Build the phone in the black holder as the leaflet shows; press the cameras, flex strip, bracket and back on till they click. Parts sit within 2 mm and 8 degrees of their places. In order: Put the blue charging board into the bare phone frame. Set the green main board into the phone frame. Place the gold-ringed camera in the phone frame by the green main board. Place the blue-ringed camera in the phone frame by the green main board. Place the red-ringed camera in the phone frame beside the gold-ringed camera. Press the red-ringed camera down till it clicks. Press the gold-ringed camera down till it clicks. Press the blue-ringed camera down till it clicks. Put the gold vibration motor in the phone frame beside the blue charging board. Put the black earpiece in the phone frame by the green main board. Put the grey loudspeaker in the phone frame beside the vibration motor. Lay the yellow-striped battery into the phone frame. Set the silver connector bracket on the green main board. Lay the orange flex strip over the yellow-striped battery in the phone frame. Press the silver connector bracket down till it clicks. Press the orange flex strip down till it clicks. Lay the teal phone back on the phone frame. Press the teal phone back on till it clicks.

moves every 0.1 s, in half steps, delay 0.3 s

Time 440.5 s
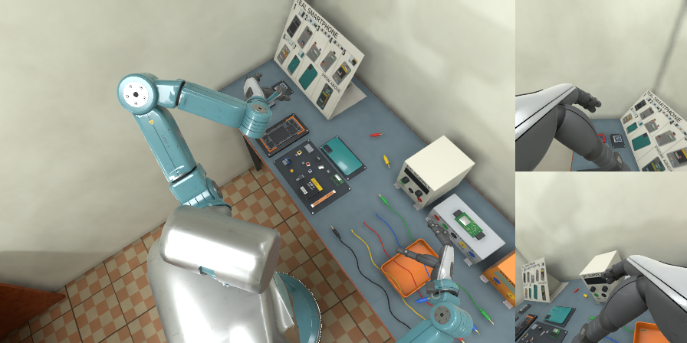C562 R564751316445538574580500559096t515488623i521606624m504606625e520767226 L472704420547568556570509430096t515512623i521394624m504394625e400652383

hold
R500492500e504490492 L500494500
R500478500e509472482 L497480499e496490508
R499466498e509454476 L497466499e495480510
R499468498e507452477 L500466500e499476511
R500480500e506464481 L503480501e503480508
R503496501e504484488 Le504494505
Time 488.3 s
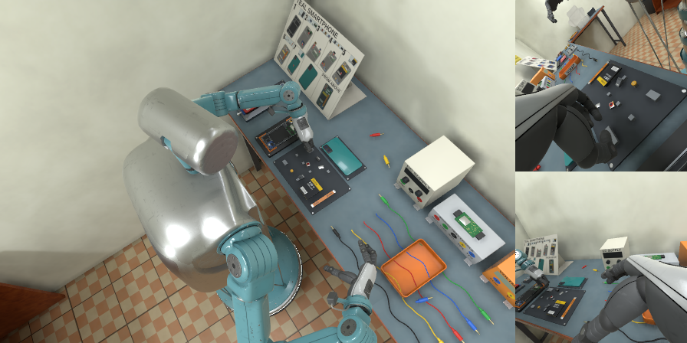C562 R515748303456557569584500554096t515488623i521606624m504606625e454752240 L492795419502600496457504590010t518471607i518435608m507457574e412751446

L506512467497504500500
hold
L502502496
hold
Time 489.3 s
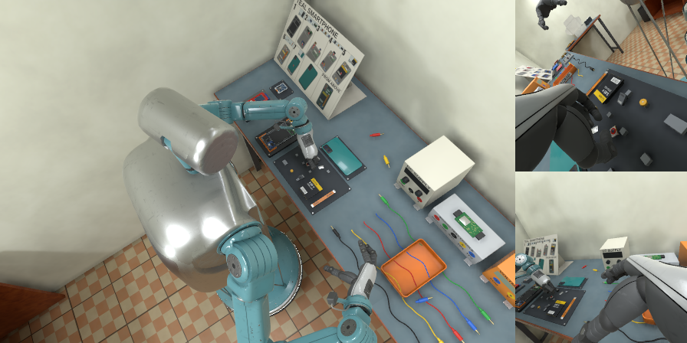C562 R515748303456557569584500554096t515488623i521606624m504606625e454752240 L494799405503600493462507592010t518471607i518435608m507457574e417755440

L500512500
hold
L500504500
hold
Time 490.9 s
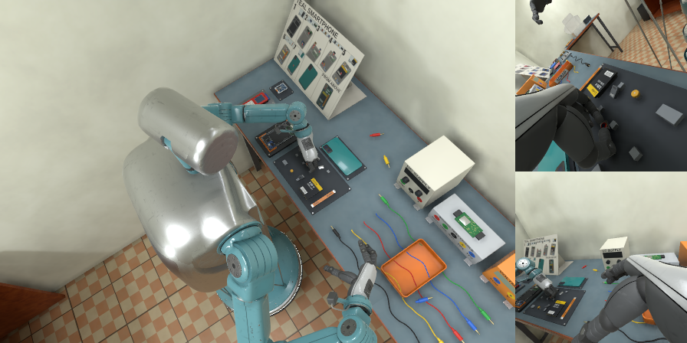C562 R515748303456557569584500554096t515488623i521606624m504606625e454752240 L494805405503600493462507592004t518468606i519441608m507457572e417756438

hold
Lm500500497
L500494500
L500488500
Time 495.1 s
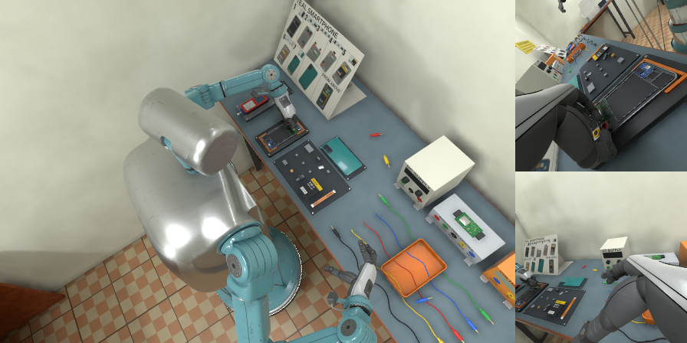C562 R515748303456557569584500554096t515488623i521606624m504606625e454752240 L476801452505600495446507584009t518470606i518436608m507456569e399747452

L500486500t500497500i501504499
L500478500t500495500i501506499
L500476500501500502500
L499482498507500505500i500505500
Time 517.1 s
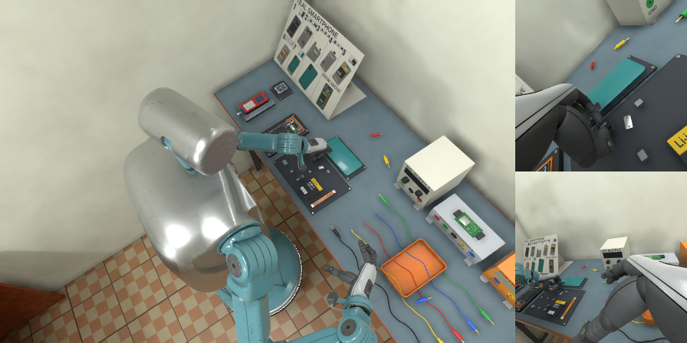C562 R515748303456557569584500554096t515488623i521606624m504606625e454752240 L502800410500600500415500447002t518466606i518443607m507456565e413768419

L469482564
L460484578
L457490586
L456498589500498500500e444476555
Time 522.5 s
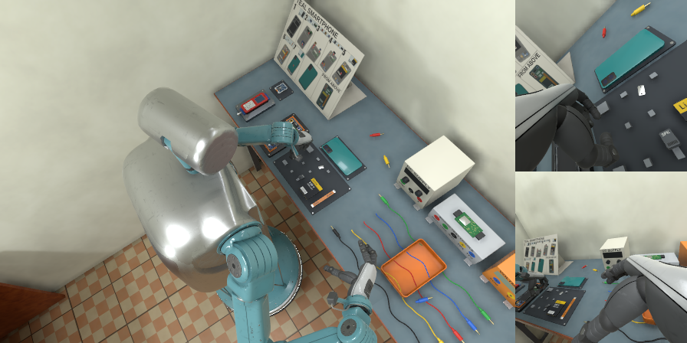C562 R515748303456557569584500554096t515488623i521606624m504606625e454752240 L486794410479597488432477430016t518475606i517431608m507456574e414767419

L501510473
L501506489
hold
hold
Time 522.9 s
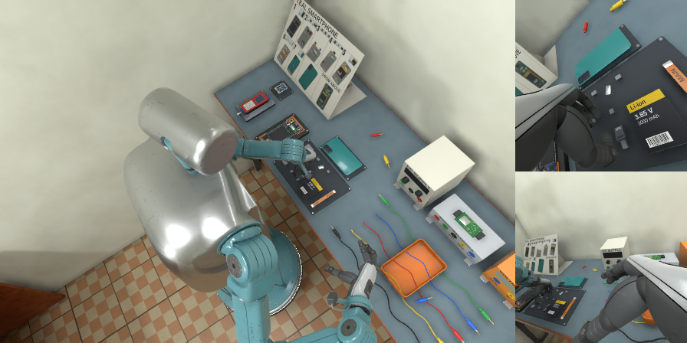C562 R515748303456557569584500554096t515488623i521606624m504606625e454752240 L487797395471594484439469427016t518475606i517431608m507456574e422768409

hold
L496510498
L492520496499500498500
L491522495
L493518495
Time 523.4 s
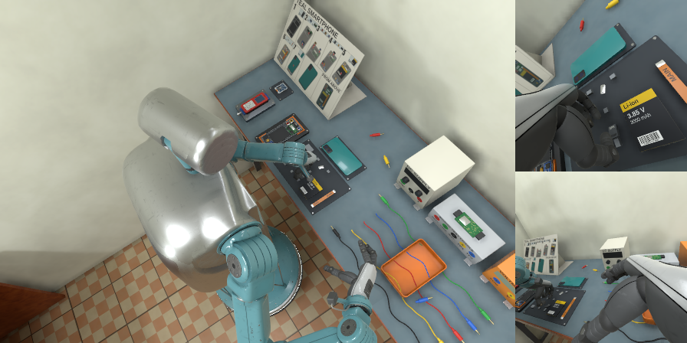C562 R515748303456557569584500554096t515488623i521606624m504606625e454752240 L487798393470594484440468427016t518475606i517431608m507456574e422768408

L495516497
L496512498
L497506500
L499504498
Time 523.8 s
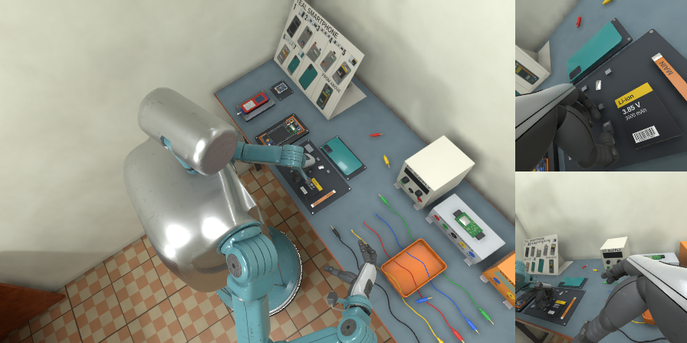C562 R515748303456557569584500554096t515488623i521606624m504606625e454752240 L486802392471594483440468427016t518475606i517431608m507456574e419769407

hold
hold
Lt500498501i500502501
Lt500496501i501504501
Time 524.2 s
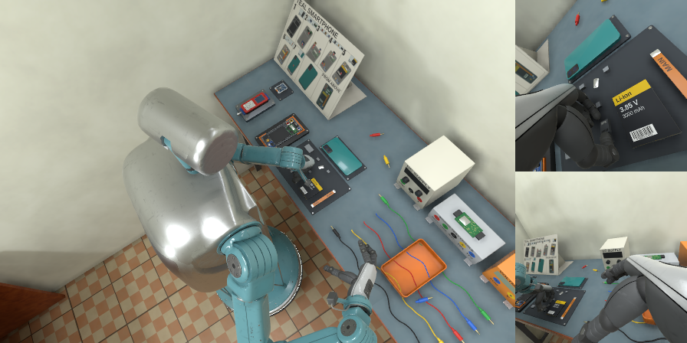C562 R515748303456557569584500554096t515488623i521606624m504606625e454752240 L485803392471594484439469427016t518475606i517431607m507456574e418769407

Lt500496500i501505500
L499504498498500501500t500496500i501505500
Li501505500
Lt500498500i500505500
Li501505500
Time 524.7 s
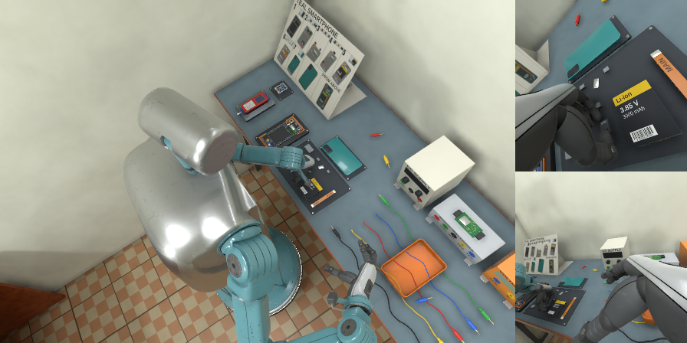C562 R515748303456557569584500554096t515488623i521606624m504606625e454752240 L485803392471594484440469427011t518472607i518435608m507456574e418769407

Lt500501499i500502499
Lt500499498i501503497m500500497
hold
Lt500496499i500504499m500500497
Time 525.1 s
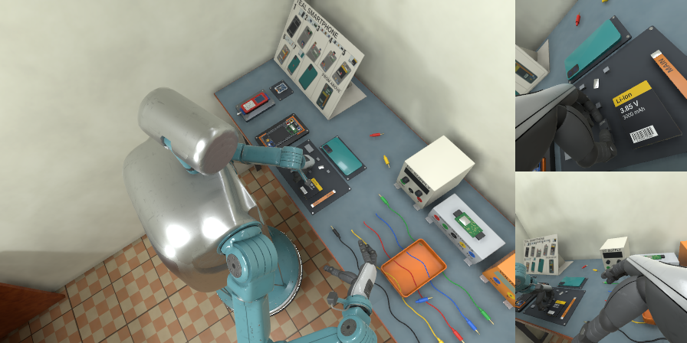C562 R515748303456557569584500554096t515488623i521606624m504606625e454752240 L486803392471594483440469427009t518470607i518437609m507456574e418769407

Lm500500497
Lm500500497
Li501505498m500500497
hold
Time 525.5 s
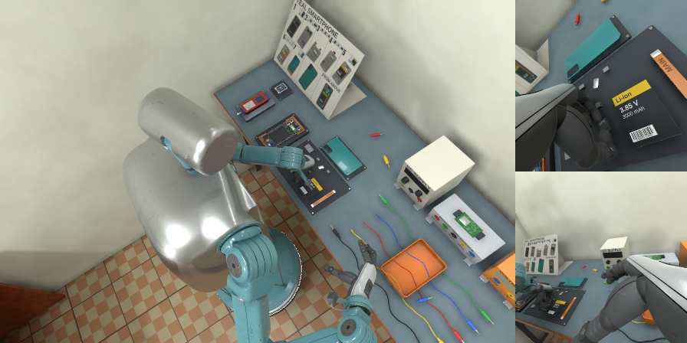C562 R515748303456557569584500554096t515488623i521606624m504606625e454752240 L485803392471594483440469427008t518470606i518437608m507456571e418769407

Lm500500497
L497500500
L497494500
L497484500
L500476500
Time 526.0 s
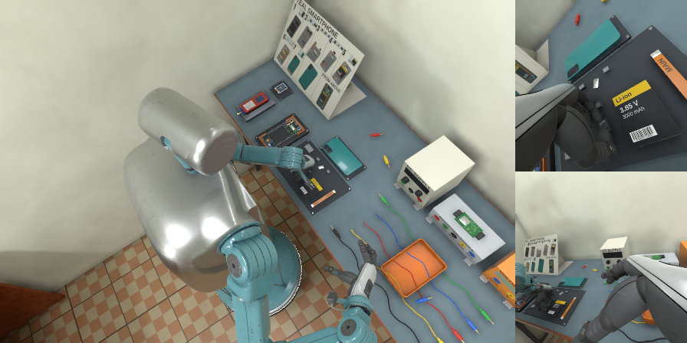C562 R515748303456557569584500554096t515488623i521606624m504606625e454752240 L485803392471594483440469427008t518470606i518437608m507456567e418769407

L502470499e505502478
L503466497t500499499i501504498e497508433
L495470507502502499500m500500501e488510430
L484480518502502496500m500500502
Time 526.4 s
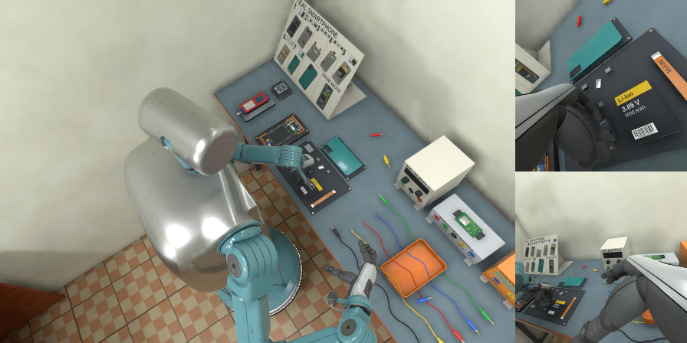C562 R515748303456557569584500554096t515488623i521606624m504606625e454752240 L485801392471594483440468427008t518470607i518437608m507456565e419769407

L472484538505506491500i500503499
L458484560506510485500
L445486572506514482500
L439488580508514481500
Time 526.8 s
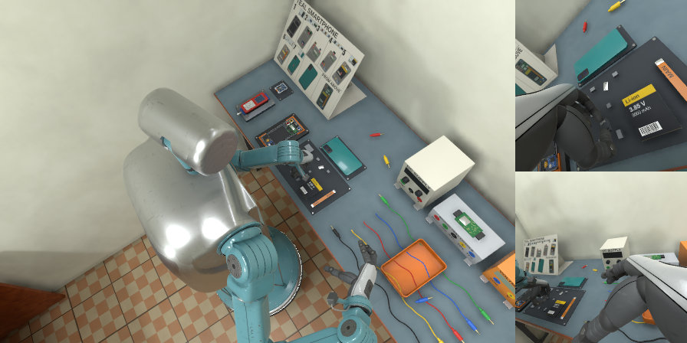C562 R515748303456557569584500554096t515488623i521606624m504606625e454752240 L484795393472595484439469427008t518470607i518437608m507456566e417771397

L436494583509514480500
L437502584509514480500i501504498e376480566
L437508584509516480500t500498499
L437514584511516481500m500500499
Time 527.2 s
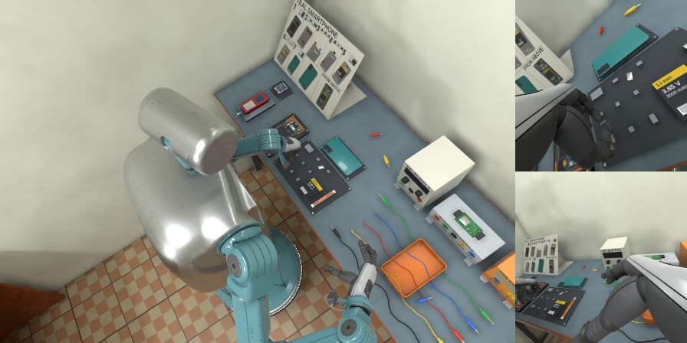C562 R515748303456557569584500554096t515488623i521606624m504606625e454752240 L474792407483598490429481432008t518470607i518437608m507456567e401772408

L440518579511514481500t500497498i501505498
L447522568510512484500m500500498
L457520555510510487500
L470518539505508491500
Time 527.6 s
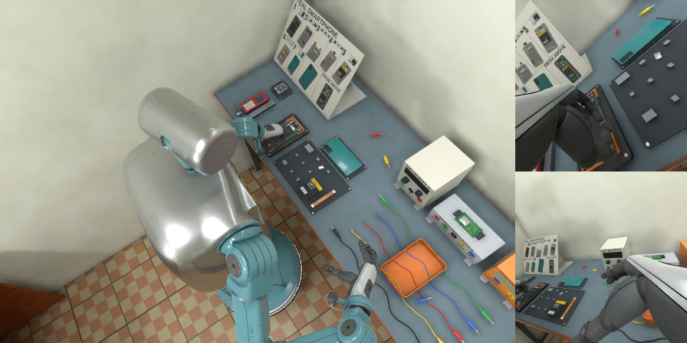C562 R515748303456557569584500554096t515488623i521606624m504606625e454752240 L461793425496600498421496439008t518470607i518437608m507456567e374766420

L483512524503504495500t499498499i500504498
Lt499499499i500503498m500500501
L498502501502500499500i500503499
Lm500500502
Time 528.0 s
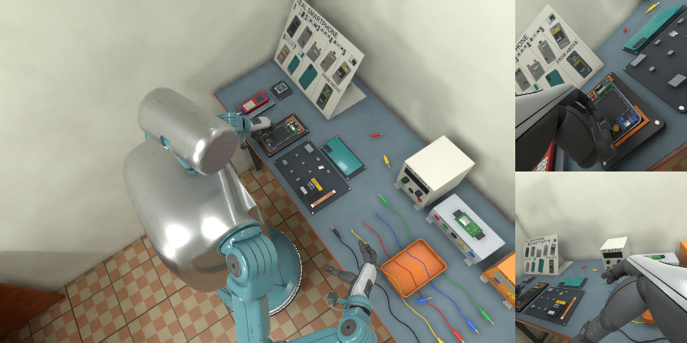C562 R515748303456557569584500554096t515488623i521606624m504606625e454752240 L452797437506600504416507446008t518470607i518437608m507456565e356754426

hold
hold
L502506499496496501500
L502512499491492502500
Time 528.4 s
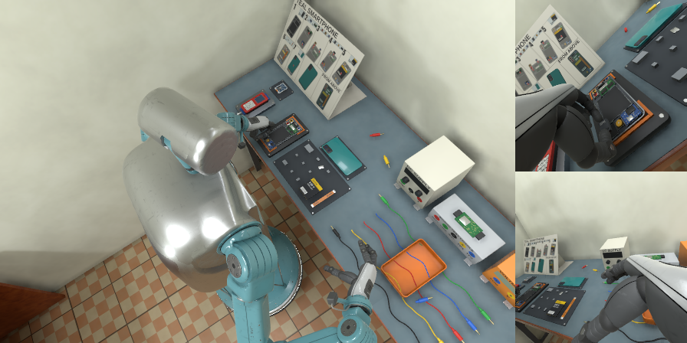C562 R515748303456557569584500554096t515488623i521606624m504606625e454752240 L452798438507600505416509447008t518470607i518437608m507456566e354753426

L500516500491492502500
L500514500
L500510500497498500500
L500506500m500500501
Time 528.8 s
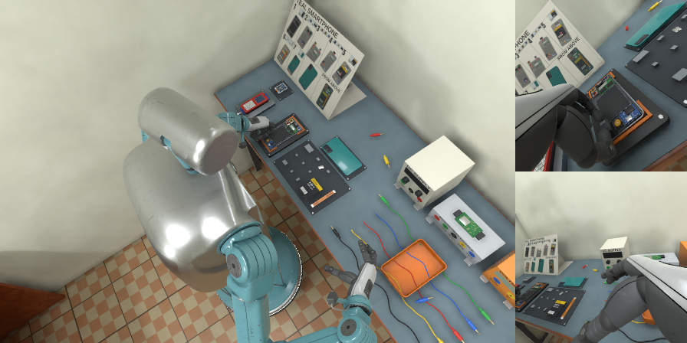C562 R515748303456557569584500554096t515488623i521606624m504606625e454752240 L452799438507600502417507444008t518470607i518437608m507456567e355754426

L500504500t500499500i500501500m500500501
Lt500501500i500499500m500500499
Lt500502500i500498500m500500499
Lt500503500i500497500
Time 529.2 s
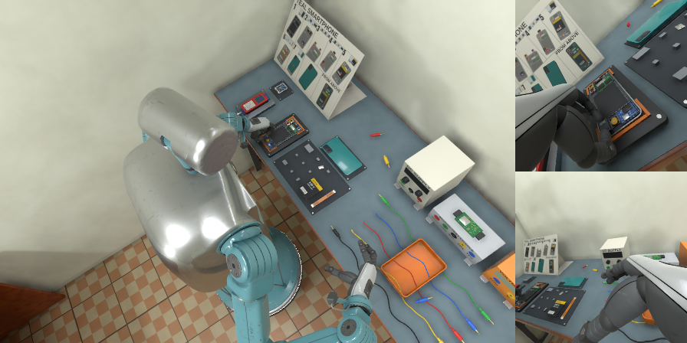C562 R515748303456557569584500554096t515488623i521606624m504606625e454752240 L452801438507600500419505442008t518470607i518437608m507456567e355754425

Li500496500m500500503
Li500498500m500500505
Lm500500506
hold
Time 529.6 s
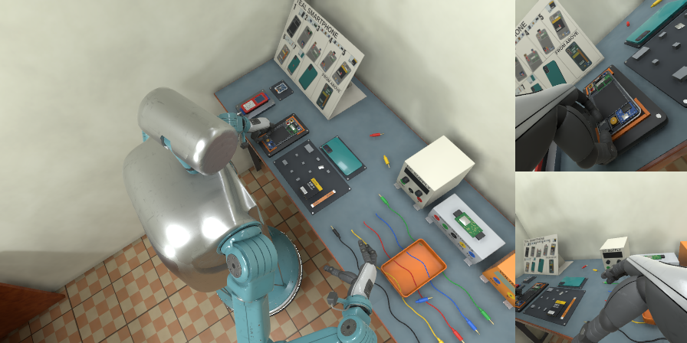C562 R515748303456557569584500554096t515488623i521606624m504606625e454752240 L452802438507600500419505442011t517472607i518436608m507456567e355755425

Li500500499
hold
Lm500500501
hold
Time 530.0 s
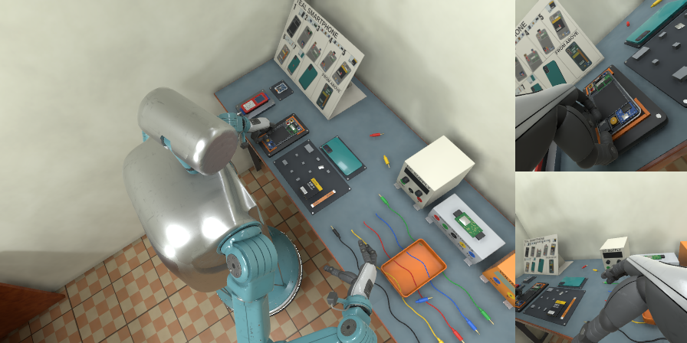C562 R515748303456557569584500554096t515488623i521606624m504606625e454752240 L452802438507600500419505442013t518473607i518433608m507456573e355755425

hold
L500494500
L500486500
L500478500
L500476500t499502499i499497500
L505482493501506502500t499508501i499492500
L513486484501512502500t498513503i498487503
